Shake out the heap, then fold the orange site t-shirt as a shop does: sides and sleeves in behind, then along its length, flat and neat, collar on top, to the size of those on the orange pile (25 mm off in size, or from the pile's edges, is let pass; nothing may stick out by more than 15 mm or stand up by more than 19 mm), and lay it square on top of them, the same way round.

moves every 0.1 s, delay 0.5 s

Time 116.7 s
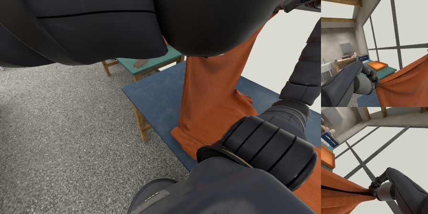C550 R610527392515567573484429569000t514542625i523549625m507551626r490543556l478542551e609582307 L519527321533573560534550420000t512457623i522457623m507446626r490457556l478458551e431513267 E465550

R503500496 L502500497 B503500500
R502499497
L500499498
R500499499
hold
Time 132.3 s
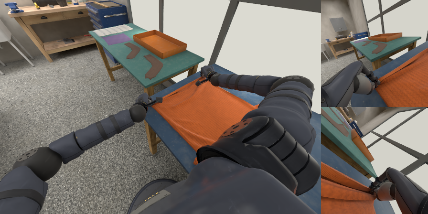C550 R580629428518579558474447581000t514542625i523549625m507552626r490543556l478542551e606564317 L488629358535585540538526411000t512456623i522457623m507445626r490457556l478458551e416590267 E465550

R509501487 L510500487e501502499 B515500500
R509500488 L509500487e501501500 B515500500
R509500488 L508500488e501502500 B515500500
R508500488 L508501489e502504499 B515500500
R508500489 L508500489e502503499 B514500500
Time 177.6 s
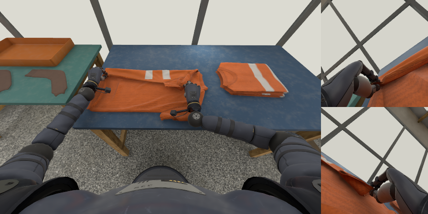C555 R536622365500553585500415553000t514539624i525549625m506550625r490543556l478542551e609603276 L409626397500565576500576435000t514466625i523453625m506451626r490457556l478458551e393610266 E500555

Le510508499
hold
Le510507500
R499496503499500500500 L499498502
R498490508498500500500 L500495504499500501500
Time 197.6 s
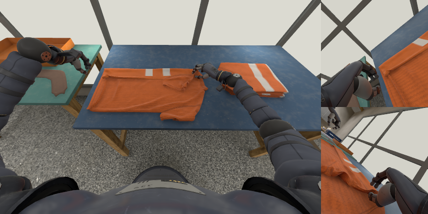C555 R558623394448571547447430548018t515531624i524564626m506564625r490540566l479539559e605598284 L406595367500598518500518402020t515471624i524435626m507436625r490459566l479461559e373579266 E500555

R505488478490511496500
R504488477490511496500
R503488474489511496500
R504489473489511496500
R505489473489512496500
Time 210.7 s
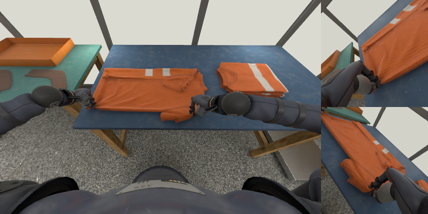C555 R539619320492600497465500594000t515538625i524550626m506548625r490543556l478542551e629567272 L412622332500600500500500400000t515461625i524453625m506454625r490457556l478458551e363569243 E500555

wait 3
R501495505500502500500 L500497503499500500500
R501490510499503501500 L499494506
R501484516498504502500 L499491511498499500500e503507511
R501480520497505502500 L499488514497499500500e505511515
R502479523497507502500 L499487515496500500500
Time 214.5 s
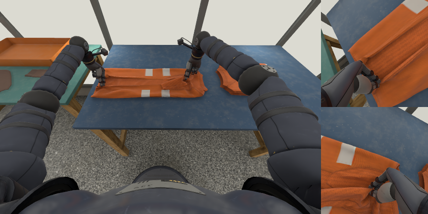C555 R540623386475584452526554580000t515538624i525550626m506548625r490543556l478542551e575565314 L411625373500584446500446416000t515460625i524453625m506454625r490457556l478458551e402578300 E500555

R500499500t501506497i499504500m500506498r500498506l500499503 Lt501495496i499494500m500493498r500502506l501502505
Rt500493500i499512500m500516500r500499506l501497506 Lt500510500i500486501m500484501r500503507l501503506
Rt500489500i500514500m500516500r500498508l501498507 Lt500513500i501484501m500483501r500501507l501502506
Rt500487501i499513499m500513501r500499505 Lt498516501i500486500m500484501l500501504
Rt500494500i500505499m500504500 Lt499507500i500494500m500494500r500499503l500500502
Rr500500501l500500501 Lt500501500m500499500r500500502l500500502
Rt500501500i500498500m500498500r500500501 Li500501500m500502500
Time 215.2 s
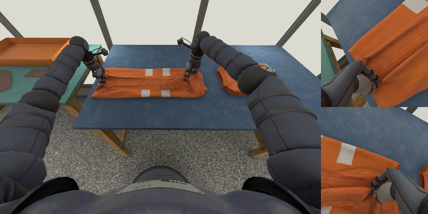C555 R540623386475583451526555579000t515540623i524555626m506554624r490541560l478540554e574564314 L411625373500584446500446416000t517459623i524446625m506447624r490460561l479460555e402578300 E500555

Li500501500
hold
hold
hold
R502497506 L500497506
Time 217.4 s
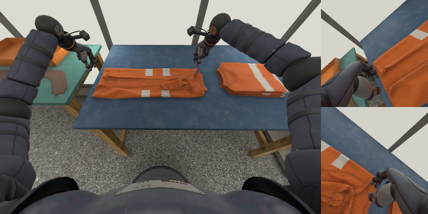C555 R553598390499599490501510599020t515529624i524564625m506564625r490540566l478539559e599553305 L406595378500599489500489401021t515471624i524435626m506435625r490460566l479461560e386575288 E500555

R500500499t500495500i500505500m500505500
R496503495503499500500t500493500i500507500m500507500
R492507490507498500500
R488513484510496501500
R484516480513495501500
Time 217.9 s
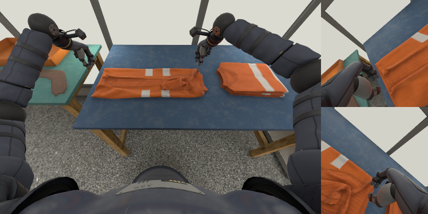C555 R553597390500600492500508600020t515529624i524564625m506564625r490540566l478539559e601553304 L406595377499600491500491400021t515471624i524435626m506435625r490460566l479461560e385575287 E500555

R482517478514495501500
R481518478514495501500
R482519478514495502500
R482519479514495502500
R484519482513495501500
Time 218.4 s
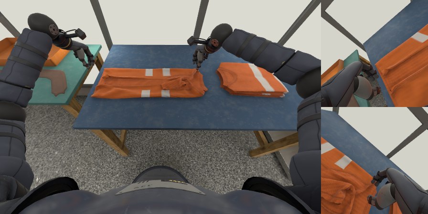C555 R548602384499600506494494600034t515523624i524571625m506571625r490540566l478539559e607557299 L406595377499600491500490400021t515471624i524435626m506435625r490460566l479461560e385575287 E500555

R486520487511496501500
R488524495506498501500
R491527503502499500500
R494523507
R497517506
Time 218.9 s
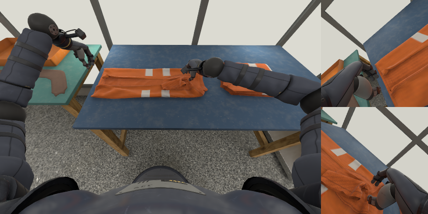C555 R538613373495594533485466593034t515523624i524571625m506571625r490540566l478539559e613567293 L406595377499600491500491400021t515471624i524435626m506435625r490460566l479461560e385575287 E500555

R499509503
hold
hold
hold
hold
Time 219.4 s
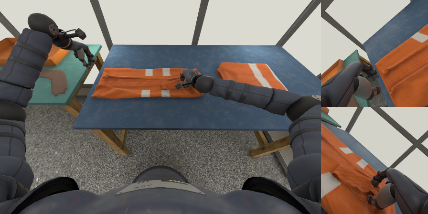C555 R534624375494593537484463591034t515523624i524571625m506571625r490540566l478539559e610576293 L406595377499600491500490400021t515471624i524435626m506435625r490460566l479461560e385575287 E500555

Rt500505500i500495500m500495500
hold
Rm500495500
Rt500504500i500495500m500495500
Ri500495500m500495500
Rt500503500i500495500m500495500
Rt500504500i500495500m500495500
Ri500495500m500495500
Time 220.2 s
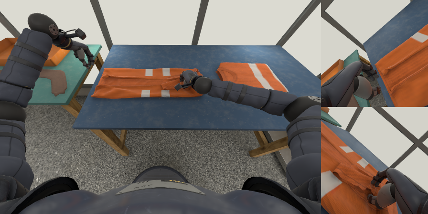C555 R534624375494593537484463591026t515526624i524567625m506567625r490540566l478539559e610576293 L406595377499600491500491400021t515471624i524435626m506435625r490460566l479461560e385575287 E500555

Rt500504500i500495500m500495500
Rt500504500i500495500m500495500
Rt500504500i500495500m500495500
Rt500504500i500494500m500495500
Rt500505500i500494500m500494500
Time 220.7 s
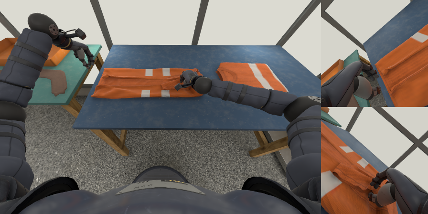C555 R534624375494593537484463591014t515531624i524561625m506560625r490540566l478539559e610576293 L406595377499600491500491400021t515471624i524435626m506435625r490460566l479461560e385575287 E500555

Rt500505500i500494499m500494500
Rt499506499i499494498m500494499
Rt499507500
Rt500509497m499495497
Rt502522492i497491497m498488494r500500498l501501498
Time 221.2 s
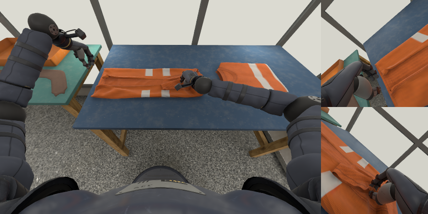C555 R534624375494593537484463591002t516536625i524553626m506552626r490540566l478539559e610576293 L406595377499600491500491400021t515471624i524435626m506435625r490460566l479461560e385575287 E500555

Rt504534484i495484493m497482489r500500497
Rt505537481i494483492m498480488l501501497
Rr500500497
Ri495482491r500500497l500500498
Ri494483492m497481488l500500498
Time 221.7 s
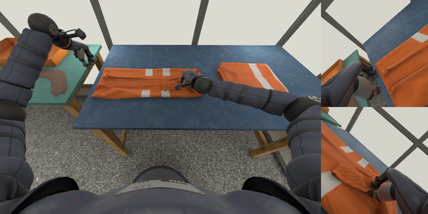C555 R534624375494593537484463591000t514537625i524549625m505550627r490540566l478539559e610576293 L406595377499600491500491400021t515471624i524435626m506435625r490460566l479461560e385575287 E500555

Rr500500497l500500498
Rl500501498
Rr500501497l500501498
Rr500501497l500501498
R499498501l500501498
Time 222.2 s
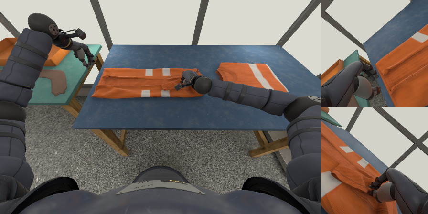C555 R534624375494593537484463591000t515538625i525548625m507550627r490540562l479540556e610576293 L406595377499600491500491400021t515471624i524435626m506435625r490460566l479461560e385575287 E500555

R499495502498500500500r500501498
R499491504496501500500l500501499
R499488506494501499500r500501499e495484509
R499486507492501499500r500502499
R499485508492501499500
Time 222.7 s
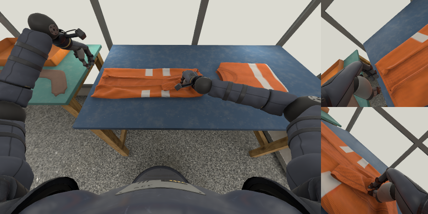C555 R534624375494593537484463591000t515538625i525547625m507550627r490541557l478541552e610576293 L406595377499600491500491400021t515471624i524435626m506435625r490460566l479461560e385575287 E500555

R499487507493502499500
R499489505495501499500
R500493503497500500500
R501497501
hold
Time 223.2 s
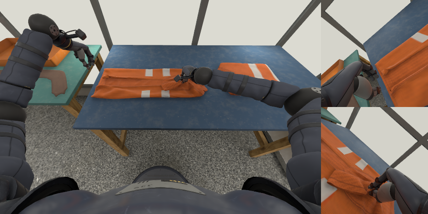C555 R534619378496597526485474595000t515538625i525547625m507550627r490543556l478542551e607569298 L406595377499600491500491400021t515471624i524435626m506435625r490460566l479461560e385576287 E500555

hold
hold
hold
hold
hold
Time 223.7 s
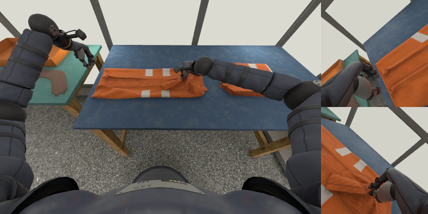C555 R533615379496598521486479597000t515538625i525547625m507550627r490543556l478542551e606567299 L406595377499600491500491400021t515471624i524435626m506435625r490460566l479461560e385576287 E500555

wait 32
R500500499 L500500499 B501500500
R500500497 L500500497 B503500500
R500500495 L500500495 B505500500
R500500494 L500500494 B506500500
R500500492 L500500493 B507500500
R500500490 L500500490 B509500500
R500500489 L500500489 B511500500
R500500489 L500500488 B512500500
R500500488 L500501487 B513500500
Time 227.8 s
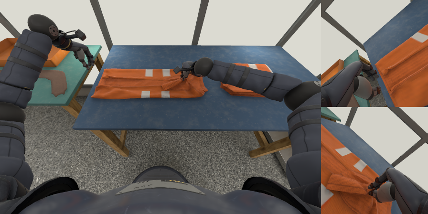C555 R533615377496598521486479597000t515538625i525547625m507550627r490543556l478542551e606567299 L406595375499600491500491400021t515471624i524435626m506435625r490460566l479461560e384576285 E500555

R501500486 L500500486 B514500500
R500500484 L500499485 B515500500
R500500484e505497496 L500500484 B516500500
R500500484 L500500484 B516500500
R500500484 L500500484 B516500500
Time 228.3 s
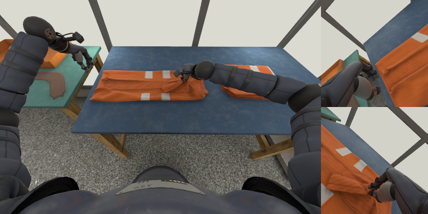C555 R533615372496598521486479597000t515538625i525547625m507550627r490543556l478542551e609567297 L406595370499600491500491400021t515471624i524435626m506435625r490460566l479461560e380577281 E500555

R500500483 L500499484 B517500500
R501500483 L500500483 B517500499
R500501484 L500500484 B516500499
R500500485 L500500484 B515500500
R500499485500500499500 L500499485 B515500500
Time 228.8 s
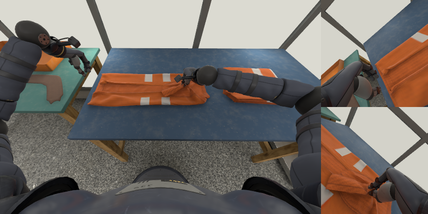C555 R534615364496598521486479597000t515538625i525547625m507550627r490543556l478542551e612567294 L406595362499600491500491400021t515471624i524435626m506435625r490460566l479461560e376577275 E500555

R500500485 L500500486 B514500500
R500501487 L500500487 B513500500
R500500488 L500500487 B512500500
R500499489 L500499489 B511500500
R500500490e501497499 L500500490 B510500500
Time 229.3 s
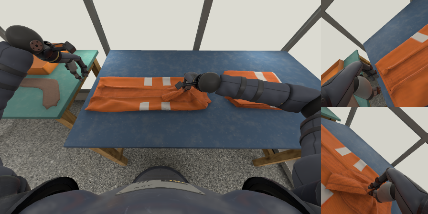C555 R534615355496598521486479597000t515538625i525547625m507550627r490543556l478542551e615568292 L406595353499600491500491400021t515471624i524435626m506435625r490460566l479461560e371575267 E500555

R500500492 L501500492 B509500500
R500500494 L500500494 B507500500
R500500495 L500500495 B505500500
R500499496 L500500496
R500499498
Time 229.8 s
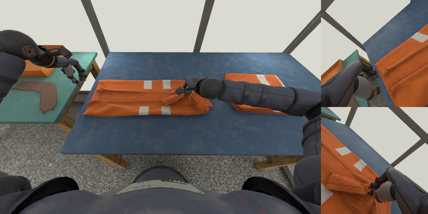C555 R534615348497598521486479597000t515538625i525547625m507550627r490543556l478542551e616568290 L406595346499600491500491400021t515471624i524435626m506435625r490460566l479461560e369573261 E500555

L500499499
hold
hold
R500499504497501500500
R499497509493502499500
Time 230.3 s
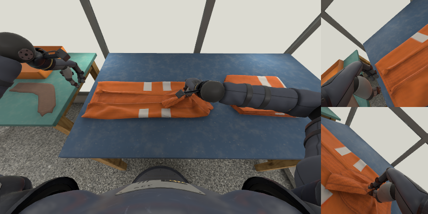C555 R534615346497598521486479597000t515538625i525547625m507550627r490543556l478542551e617568289 L406595344499600491500491400021t515471624i524435626m506435625r490460566l479461560e368572259 E500555

R498496515489502498500
R498495519486503498500
R498496520485503499500
R498498520485503499500
R498502519485502499500
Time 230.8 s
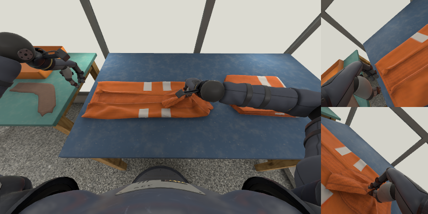C555 R533615347498599516487484598000t515538625i525547625m507550627r490543556l478542551e615567291 L406595344499600491500491400021t515471624i524435626m506435625r490460566l479461560e367572259 E500555

R498505519484502499500
R498506519484502499500
R498507518485502499500e476496516
R498508516485502499500
R499508514485503499500
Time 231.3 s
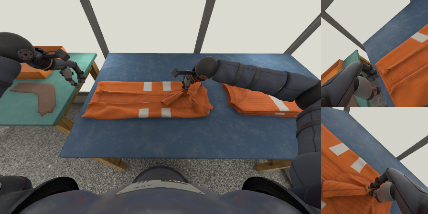C555 R533614356501600491492509599000t515538625i525547625m507550627r490543556l478542551e606563300 L406595344499600491500491400021t515471624i524435626m506435625r490460566l479461560e368572259 E500555

R499509512485503499500
R499510511486503500500
R500508509489502500500
R500506506492501500500
R500503503495501500500
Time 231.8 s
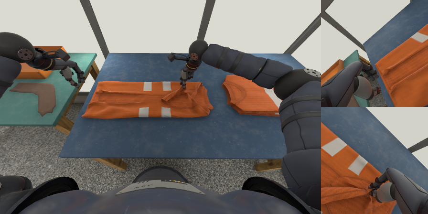C555 R532617364501593462496538592000t515538625i525547625m507550627r490543556l478542551e593562308 L406595344499600491500491400021t515471624i524435626m506435625r490460566l479461560e368572259 E500555

hold
hold
hold
hold
hold
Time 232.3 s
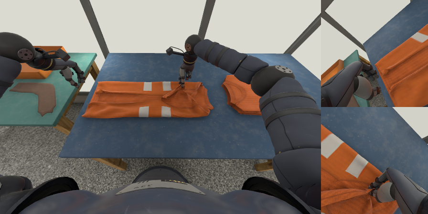C555 R531621368500582443499557582000t515539625i525547625m507550627r490543556l478542551e581564312 L406595344499600491500491400021t515471624i524435626m506435625r490460566l479461560e368572259 E500555

hold
R501500501498500499500
R502501502495500499500
R503503504491500500500
R504503505488500500500
R505503505487500500500
R504503505488500500500
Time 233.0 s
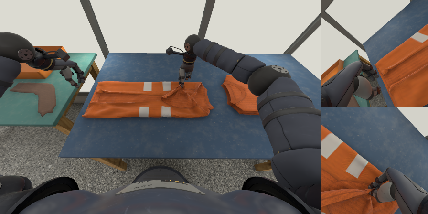C555 R531621368500582442500558582000t515539625i525547625m507550627r490543556l478542551e580564313 L406595344499600491500491400021t515471624i524435626m506435625r490460566l479461560e368572259 E500555

R503503504490500500500
R503502502493500499500
hold
R502500500499500500500
R502500500500500500500
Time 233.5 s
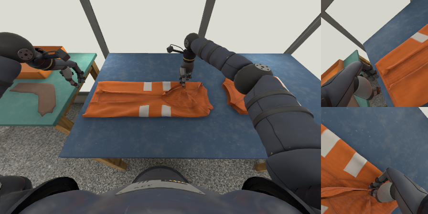C555 R533622370500569427500573569000t515539625i525547625m507550627r490543556l478542551e564564316 L406595344499600491500491400021t515471624i524435626m506435625r490460566l479461560e368572259 E500555

hold
hold
hold
hold
hold
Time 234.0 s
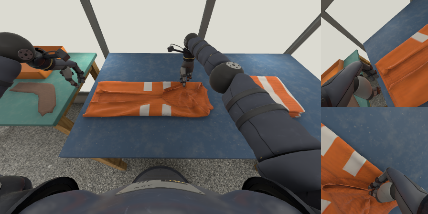C555 R534623370500562422500578562000t515539625i525547625m507550627r490543556l478542551e549564316 L406595344499600491500491400021t515471624i524435626m506435625r490460566l479461560e368572259 E500555

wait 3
Rt504535482m497481488
Rt503526488i495492496m498488492r500499502l501499501
Rt501507496i498505500m500503497r500497506l501498505
Rt500493500i498509500m499514500r500497509
Rt499490500i500514501m498513499
Rt499488501i499513499m498511499
Rt500494500i500508500m499504499r500500502l500500502
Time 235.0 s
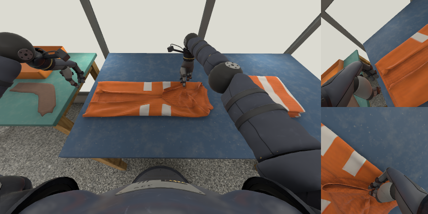C555 R534623370500562422500578562000t516539625i525549625m508551627r490543557l478542552e550564316 L406595344499600491500491400021t515471624i524435626m506435625r490460566l479461560e368572259 E500555

Rt500499500i500502500m499500500
Rm500498500
Ri500499500l500500502
hold
hold
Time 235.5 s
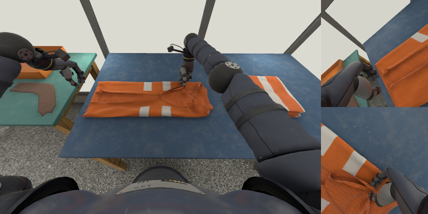C555 R534623370500562422500578562021t515529624i523564625m506565625r490540565l479540556e550564316 L406595344499600491500491400021t515471624i524435626m506435625r490460566l479461560e368572259 E500555

Rl500499501
R500499502502500500500
R500497505505500500500l501499500
R501495508509500501500
R501492511513500501500
R501488512515500501500
R501483510516500500500e537489495
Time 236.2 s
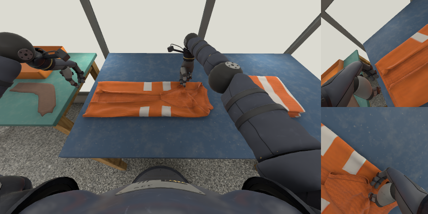C555 R534623371501563422500578563018t515530624i523564625m506563625r490540566l478539560e552564316 L406595344500600491500491400021t515471624i524435626m506435625r490460566l479461560e368572259 E500555

R503480507516500500500
R506479503516499501500
R508478499515497501500
R510478495515495501500
R512478493515494502500
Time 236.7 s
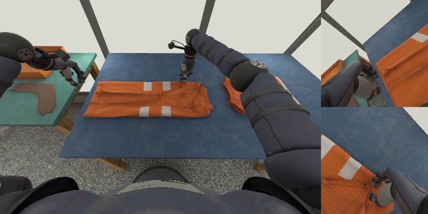C555 R534618377500580439500561580018t515530624i523564625m506563625r490540566l479539559e571561315 L406595343500600491500491400021t515471624i524435626m506435625r490460566l479461560e368572259 E500555

R513477492514494502500
R513477492514494501500
R513478492514494501500e531492481
R511480493513495502500e527494482
R509484494510496501500e520497486
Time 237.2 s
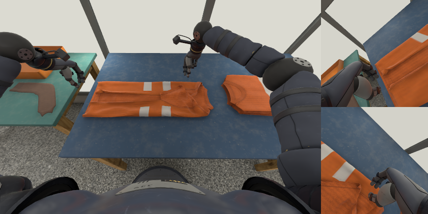C555 R540605377502595468492532594018t515530624i523564625m506563625r490540566l479539559e592556309 L406595344500600491500491400021t515471624i524435626m506435625r490460566l479461560e368572259 E500555

R506491496506498500500e511497491
R502496499502499500500
hold
hold
hold
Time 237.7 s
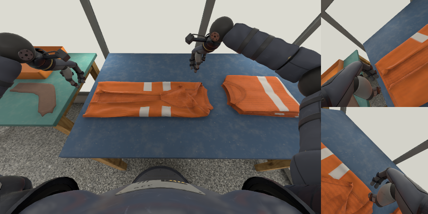C555 R545596374502599489483511598018t515530624i523564625m506563625r490540566l479539559e607554300 L406595344500600491500491400021t515471624i524435626m506435625r490460566l479461560e367572259 E500555

hold
hold
Rt514505500i501511502m501505502r500500502
Rt538522492i503538498m501529506r499500516l500499504
Rt549540477i503562486m500560498r496526548l496507529
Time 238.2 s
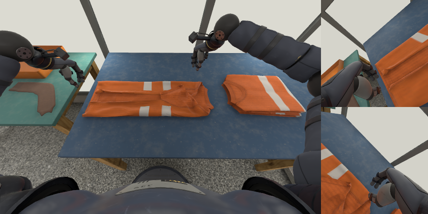C555 R546594374502600491482509598018t515530624i523564625m506563625r490540566l479539559e608552299 L406594344499600491500491400021t515471624i524435626m506435625r490460566l479461560e368572259 E500555

Rt537554462i502565472m498572484r492577547l487540544
Rt505556455i500539478m497559474r493598518l478576526
Rt491537470i500517486m498532479r496577489l483575499
Rt492517484i500507493m499513489l493545484
Rt495506495i500505494m500506494r500511491l501513491
Rt496503499r500507493l501506495
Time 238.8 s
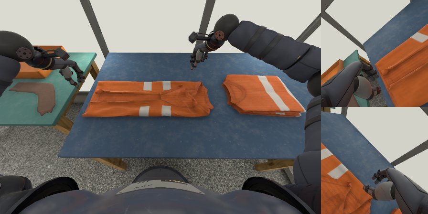C555 R546594374502600491482509598037t560556612i527612621m507606630r489547600l481541577e608552299 L406594344499600491500491400021t515471624i524435626m506435625r490460566l479461560e368572259 E500555

Rt496502500 Lt515494500i501487501m500495502r500500501
Rt497500502i500501499l501503496 Lt539477492i502463498m500472505r500500517l500500504
Rt499500500l500502498 Lt549458477i503439486m500439497r496473548l496492530
Lt536445461i502437473m498428482r493421547l487458544
Rl500500499 Lt505444456i500460476m498445477r492402517l479424525
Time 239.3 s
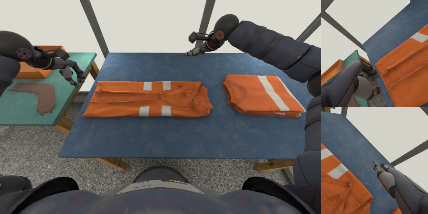C555 R546594374502600491482509598030t559602574i527642598m504653603r483641602l459619589e608552299 L406594344499600491500491400021t515471624i524435626m506435625r490460566l479461560e368572259 E500555

Lt492463469i499482485r496424488l484425497
Rl500499500 Lt489482485i500494493m499490491l495458485
Lt492495498i500496495m500493492r500489491l501489492
R500501499 L501500499m500494494r500494494l500494494
R497503494501497501500l500500501 L504502497501503499500r500495495l500495495
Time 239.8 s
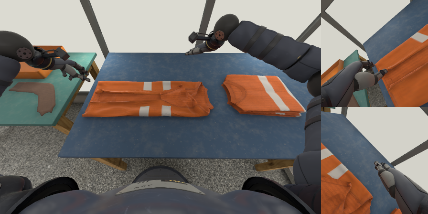C555 R546594374502600491482509598030t555604574i527644596m504654602r483645597l460624584e608552299 L406594344499600491500491400041t569424597i527369609m506368620r485414622l470442600e368572259 E500555

R494505488502494502500 L508505494502507499500
R491507481503490502500 L514507490503512498500t500499499
R487509476503487503500 L518510488503515497500
R486511473503486503500 L518511487504516497500
R486511473503486503500l500500499 L518511488504516497500t498499500
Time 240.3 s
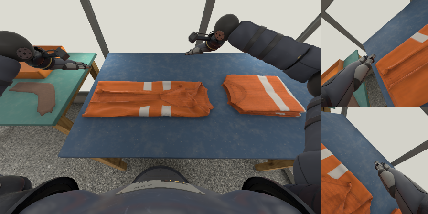C555 R546594374502600491482509598030t555604574i527644596m504654602r483645597l460622585e609552298 L406594343500600491499491400030t556397575i527357597m504347602r482357600l460379588e367572258 E500555

R486511473503486504500 L519511488504516497500t496499500
R486511474503486504500 L519511487504516497500
R486512474503487503500 L518511487504516497500t499500500
R486512474503487503500 L518511488504516497500t503501500
R486511474504486503500e509503489 L518511488504516497500t503501500
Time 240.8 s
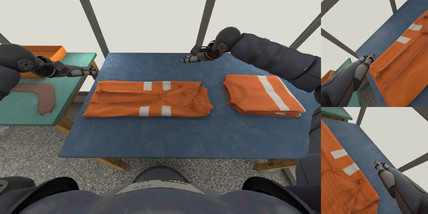C555 R540599362499600497461502592030t555604574i527644596m504654602r483645597l460622586e615557292 L414599338502600497474497403030t557396574i526357597m504346602r482355597l460377585e365570250 E500555

R487511474504486503500l500500501e507504490 L518511488504516497500
R487511474503486504500e506505491 L518511488503516497500
R487512475503486504500e505507492 L518512488503516497500
R487511476503486503500e504508493 L517511489504516496500
R487511477503486503500e503509494 L516511489504516496500
